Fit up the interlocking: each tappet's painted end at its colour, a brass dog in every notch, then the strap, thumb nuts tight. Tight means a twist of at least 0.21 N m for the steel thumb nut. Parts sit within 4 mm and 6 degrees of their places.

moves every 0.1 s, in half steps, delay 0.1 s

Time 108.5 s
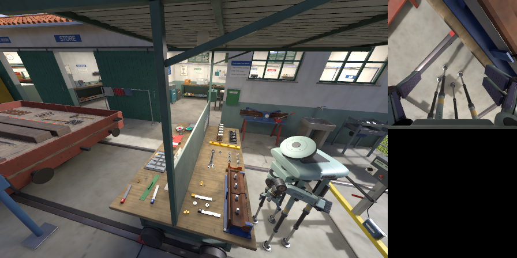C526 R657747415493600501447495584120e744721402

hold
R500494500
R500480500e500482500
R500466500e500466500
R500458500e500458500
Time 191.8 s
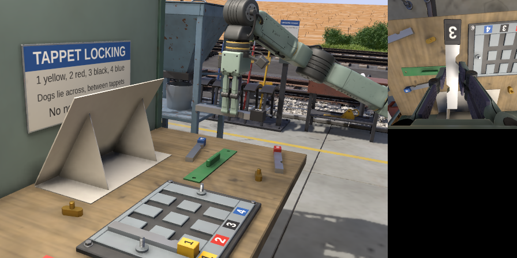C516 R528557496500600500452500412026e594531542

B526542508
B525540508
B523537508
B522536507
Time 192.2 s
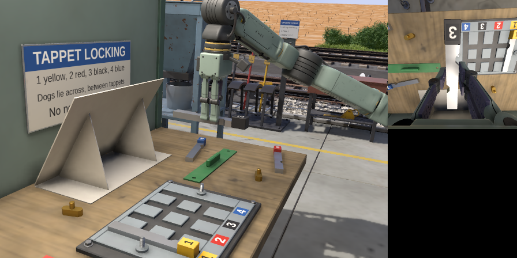C516 R514557476500600500454500411026e579531524

B520533506
B518531506
B516527506
B514522505
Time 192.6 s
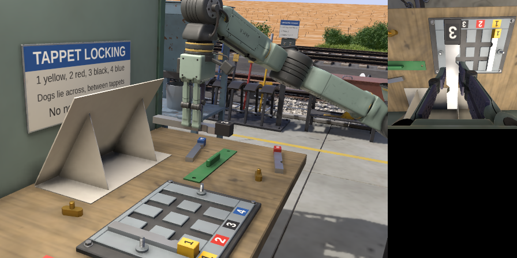C516 R504557459500600500456500410026e568531510

B512519504
B509515503
B506510502
B504506501
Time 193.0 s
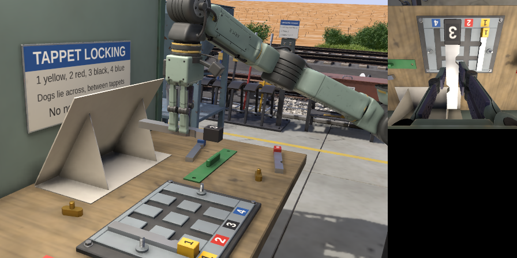C516 R498557450500600500457500410026e563531502

hold
hold
hold
hold
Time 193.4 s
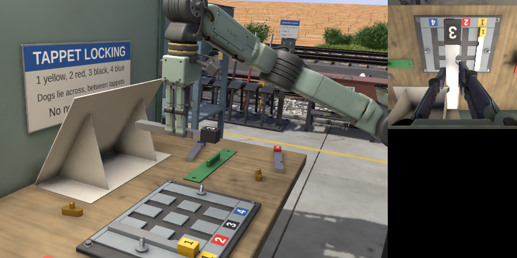C516 R498557450500600500457500410026e562531502

hold
R506516500
R515540502
R519564503
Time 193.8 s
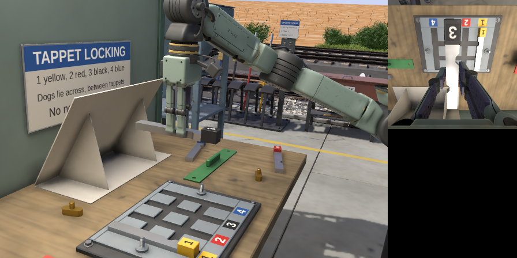C516 R499560450499600500457500410026e561534506

R521578503
R517578502
R513572501
R508566500
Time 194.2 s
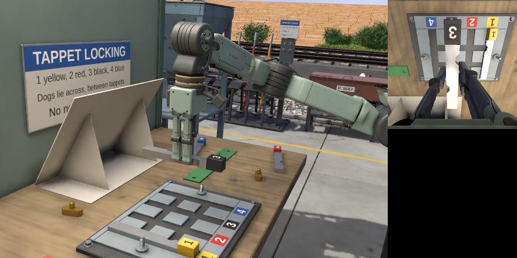C516 R502578450499600500457500410026e559543516

R504558501
R504550501
R502546501
R502544500
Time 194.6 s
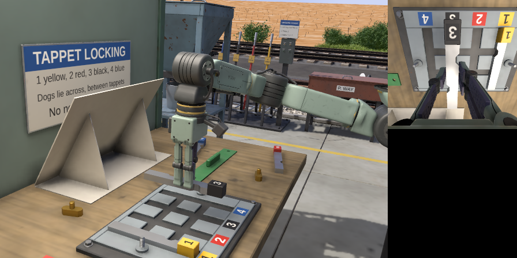C516 R503591450500600500457500410026e558549520

R500542500
R500536500
R502530500
R502516500
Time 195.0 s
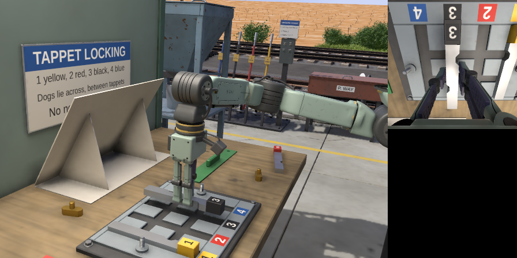C516 R503601450500600500457500410026e558554521

hold
hold
hold
hold
R500496500498498500500
